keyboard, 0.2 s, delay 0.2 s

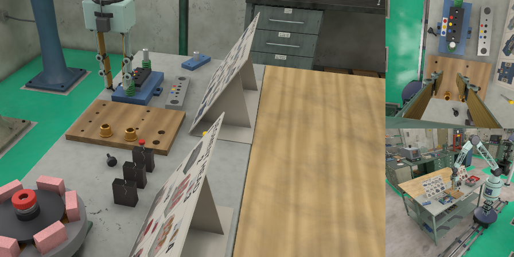R -217 527 1041, 1 100 1, 97 0 -23, 46. Base. Camera 1515, 1 56 83, 100 -2 0

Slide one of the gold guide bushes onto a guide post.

> a7 f14 s39
